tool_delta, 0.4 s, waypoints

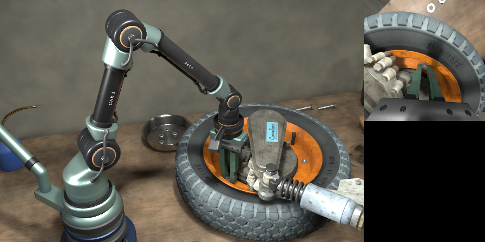R 67 880 983, 0 100 0, -85 0 52, 14. Camera 971, -3 58 81, 100 6 0

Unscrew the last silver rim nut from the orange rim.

R499500500500500498510
